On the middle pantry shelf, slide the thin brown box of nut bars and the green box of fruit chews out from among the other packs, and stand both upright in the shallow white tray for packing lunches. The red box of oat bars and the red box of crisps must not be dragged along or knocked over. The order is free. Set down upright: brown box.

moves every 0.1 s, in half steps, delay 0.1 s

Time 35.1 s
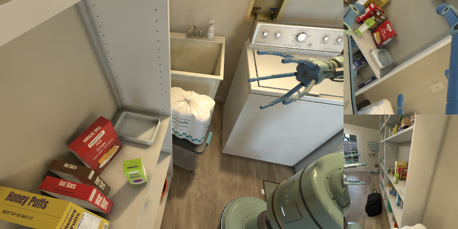C550 R582592363402507482482502598182t500400692i595469692m559581692r441581692l405469692e678551345

hold
Ri504499499l496499499
Ri515495493l485495493
Ri527491486l473491486
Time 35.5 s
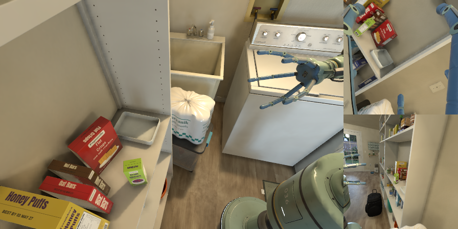C550 R582592363402507482482501598182t500400692i598468691m559581692r441581692l402468691e678551345

Ri530490483l470490483
Ri526492483l474492483
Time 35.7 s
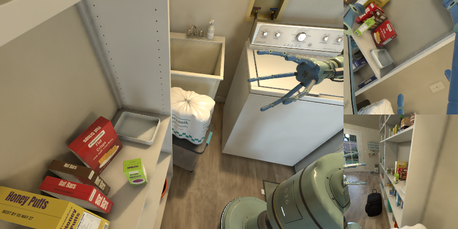C550 R582592363402507482482501598182t500400691i611464685m559581692r441581692l389464685e678551345

Ri516495487l484495487
hold
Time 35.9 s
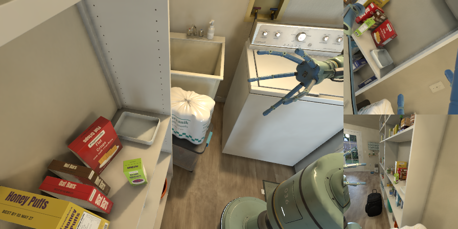C550 R582592363402507482482501598182t500400691i631458673m559581692r441581692l369458673e678551345

hold
hold
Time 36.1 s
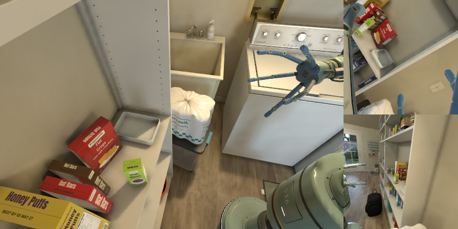C550 R582592363402507482482501598182t500400692i637455666m559581692r441581692l363455666e678551345

R500496500
R500486500e500486500
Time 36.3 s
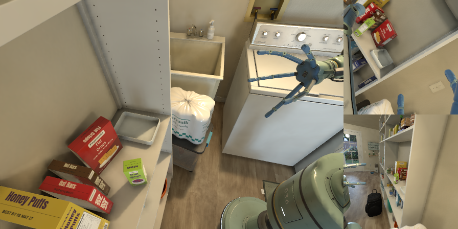C550 R582592363402507482482501598182t500400691i638455665m559581692r441581692l362455665e678551345

R500472500e500472500
R500460500e500460500
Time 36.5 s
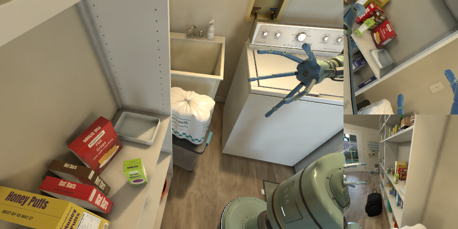C550 R582591363402507482482502598182t500400691i638455665m559581692r441581692l362455665e678550345

R500452500e499454497
R500448500e499450497
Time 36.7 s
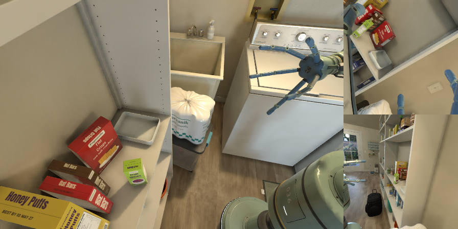C550 R582585363402507482482502598182t500400691i638455665m559581692r441581692l362455665e678543344

R500454500e500454500
R500456500e500456500
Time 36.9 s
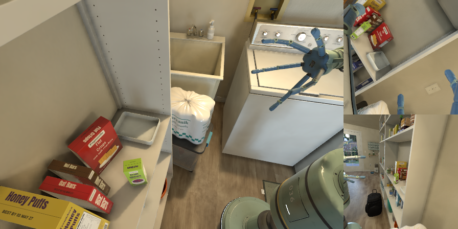C550 R582581363402507482482501598182t500400691i638455665m559581692r441581692l362455665e678540344

R500456500e500458500
R500458500e500458500
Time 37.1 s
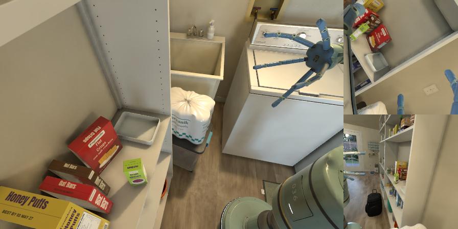C550 R582576363402507482482502598182t500400691i638455665m559581692r441581692l362455665e678535344

R500460500e500460500
R500462500e500462500
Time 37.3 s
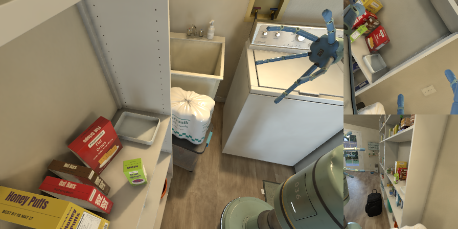C550 R582571363402507482482501598182t500400691i638455665m559581692r441581692l362455665e678531344

R500464500e500464500
R500464500e500464500
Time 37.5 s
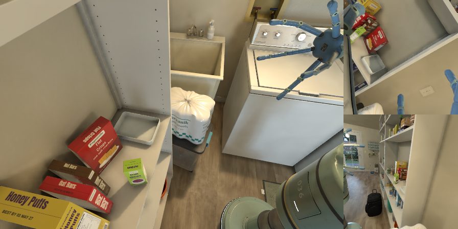C550 R582567363402507482482501598182t500400691i638455665m559581692r441581692l362455665e678527344

R500462500e500464500
R500464500e500464500
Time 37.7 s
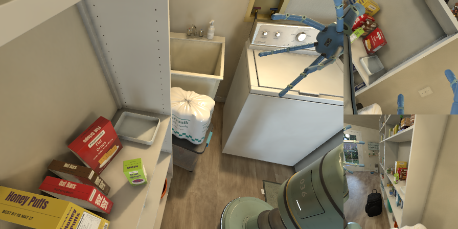C550 R582563363402507482482501598182t500400691i638455665m559581692r441581692l362455665e678523344

R500470500e501468503
R500482500e503478507
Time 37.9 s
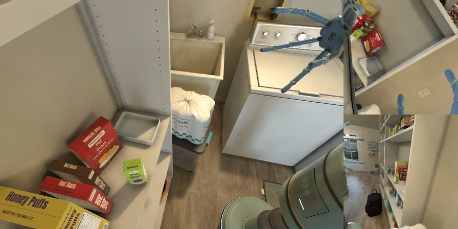C550 R582559363402507482482501598182t500400691i638455665m559581692r441581692l362455665e678519344

hold
R500500500
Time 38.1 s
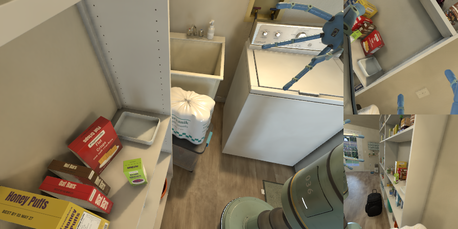C550 R582557363402507482482502598182t500400691i638455665m559581692r441581692l362455665e679516345

hold
hold
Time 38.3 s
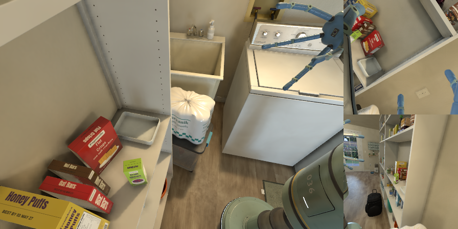C550 R582558363402507482482502598182t500400691i638455665m559581692r441581692l362455665e679516345

hold
R485508494502500494500t500506500m497496500r503496500
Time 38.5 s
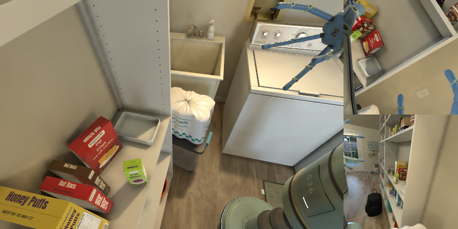C550 R582557363402507482482501598182t500400691i638455665m559581692r441581692l362455665e679516345

R467518485502500487500t500511500m494491500r506491500
R444526472502498479500t500511500m493491500r507491500
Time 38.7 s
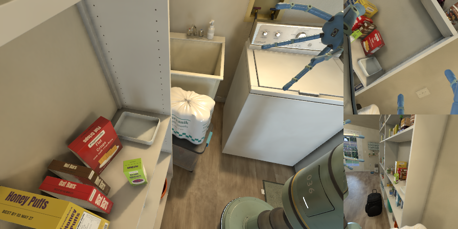C550 R581558363402509482482501598182t500402692i638455665m558580692r442580692l362455665e678516345

R430536467505498472500t500509500m494491500r506491500
R417544463505498467500t500506500m494491500r506491500
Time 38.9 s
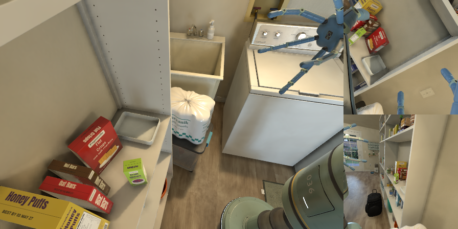C550 R576561360403515481482502598166t500411692i638455665m552572692r448572692l362455665e674513344

R412546459505500465500t500505500m494491500r506491500
R412548459505500465500t500506500m494491500r506491500
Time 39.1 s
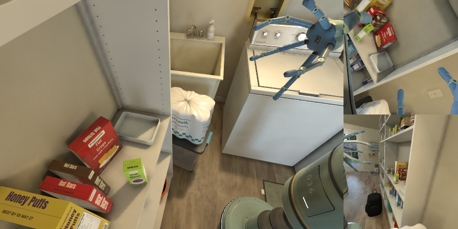C550 R567567356406527481481502598154t500416692i638455665m549567692r451567692l362455665e666509343

R411546456505498465500t500507500m494491500r506491500
R410548458506500466500t500508500m494491500r506491500
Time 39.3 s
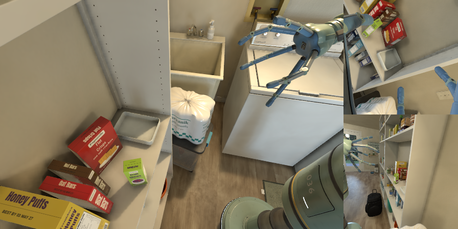C550 R555574350411541480480503598139t500420692i638455665m543560692r457560692l362455665e651503342

R408548457506500466500t500508500m493491500r507491500
R409548455506500466500t500508500m493491500r507491500
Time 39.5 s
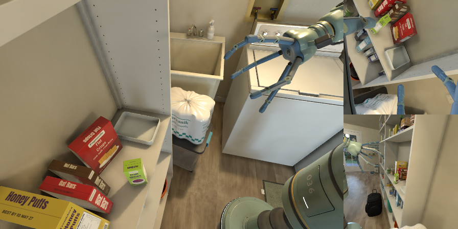C550 R548579347415550481480504598129t500424692i638455665m540555692r460555692l362455665e645502342

R408550457506500466500t500508500m493491500r507491500
R408552457506500466500t500509500m493491500r507491500e343474456
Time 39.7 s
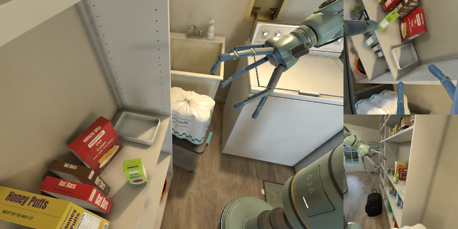C550 R539584343423560481479505598116t500430692i638455665m536549692r464549692l362455665e631498340

R408550457507500468500t500509500m494492500r506492500e338482443
R407548456507502476500t500510500m497496500r503496500
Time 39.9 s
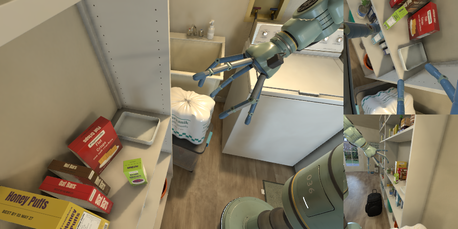C550 R530591338431570481479506598102t500436692i638455665m532544692r468544692l362455665e614495336

R409550453507502483500t500509500m498497500r502497500
R411552454507502490500t500510500
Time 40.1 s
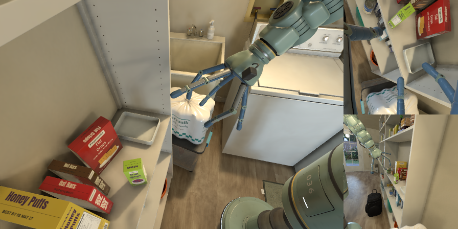C550 R521596333439577483480506598092t500442692i638455665m529540692r471540692l362455665e598495330

R411554454506502495500t500503499i499500501m497496499r503496499l501500501
R412554452506504495500t500512498i493502506m493490498r507490498l506502506
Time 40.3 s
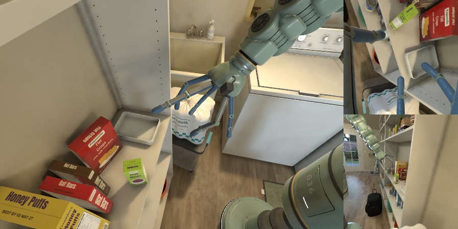C550 R512602329443581484480505598086t500448692i638455665m528539692r472539692l362455665e586498325

R412554455506504495500t500501500i500500501m500500499r500500499l499500500
R412552455507502497500t500501501i502499498m503504501r497504501
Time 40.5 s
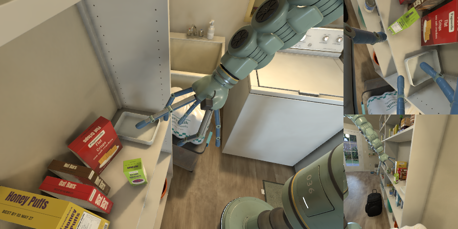C550 R503608324446583486481504598076t500452691i636456667m525534691r475535691l363456667e575502321

R414554456505502496500t500497501
R417550458504502498500
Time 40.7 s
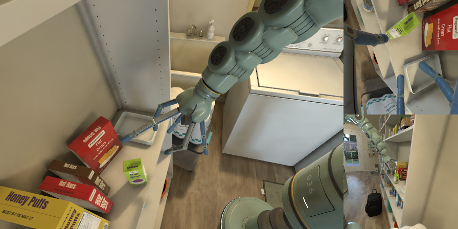C550 R494614319448584488481503598078t500453691i637456667m526536691r474536691l363455667e565507315

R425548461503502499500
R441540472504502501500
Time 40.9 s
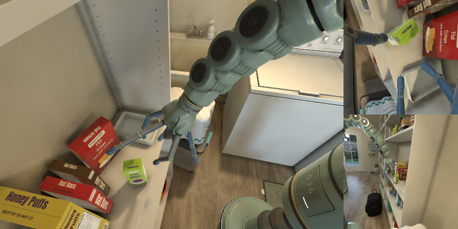C550 R485620314450586489482502598082t500453692i638455665m528538692r472538692l363455666e556513309

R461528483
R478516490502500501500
